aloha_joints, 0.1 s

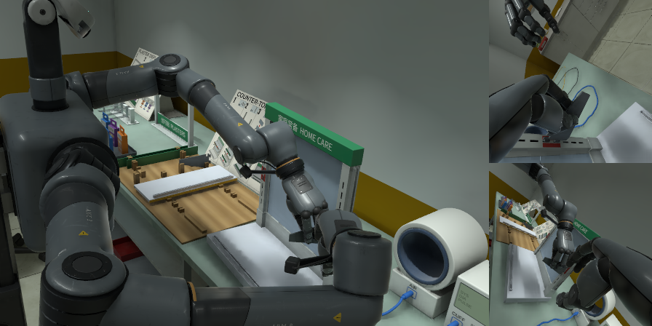R joints -49 83 38 94 -21 69 90, 417 -432 289, 28 41 -87, 48 73 50, 50, tips 17 13 124, 27 80 125, 6 80 125, -16 80 121. L joints 103 18 -90 87 91 -32 -4, 511 -273 205, 27 -7 -96, 8 100 -5, 0, tips 17 -41 123, 24 -54 125, 6 -54 124, -13 -53 121. Torso joints 666. Base. Camera -79 -957 764, 47 78 -41, 87 -50 5
[1.797, 0.307, -1.571, 1.512, 1.581, -0.566, -0.078, 0.00, 0.017, -0.041, 0.123, 0.024, -0.054, 0.125, 0.006, -0.054, 0.124, -0.013, -0.053, 0.121, -0.860, 1.455, 0.670, 1.636, -0.371, 1.207, 1.566, 0.52, 0.017, 0.013, 0.124, 0.027, 0.080, 0.125, 0.006, 0.080, 0.125, -0.016, 0.080, 0.121, 0.666, 0.000, 0.000, 0.000]

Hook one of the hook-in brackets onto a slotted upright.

[1.797, 0.295, -1.569, 1.499, 1.581, -0.567, -0.080, 0.00, 0.023, -0.075, 0.105, 0.022, -0.030, 0.113, 0.006, -0.045, 0.119, -0.013, -0.050, 0.120, -0.860, 1.455, 0.670, 1.635, -0.371, 1.208, 1.566, 0.52, 0.017, 0.013, 0.124, 0.027, 0.080, 0.124, 0.006, 0.080, 0.125, -0.015, 0.080, 0.121, 0.666, 0.000, 0.000, 0.000]
